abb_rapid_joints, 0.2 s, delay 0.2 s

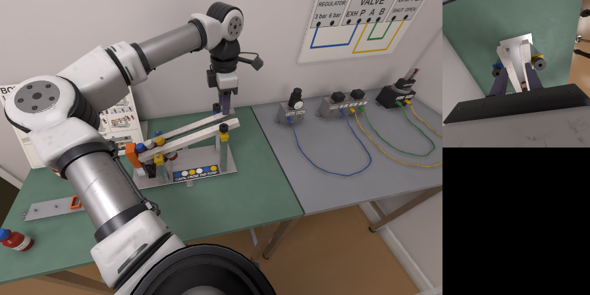R joints -37 107 81 98 71 96 26, 723 -128 257, 0 -1 -100, -100 0 0, 37. Torso joints 686. Base. Camera 246 -17 625, 64 -14 -75, -21 -98 0
MoveAbsJ [-37.0,107.4,80.8,98.1,71.3,96.0,26.4], vmax, fine, tool0;
g_MoveTo 37.0;
Set_torso [685.8];
Set_base [0.0,0.0,0.0];

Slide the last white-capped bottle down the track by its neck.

MoveAbsJ [-49.4,106.1,79.1,100.6,72.6,97.6,36.1], vmax, fine, tool0;
g_MoveTo 40.0;
Set_base [0.1,0.2,0.0];
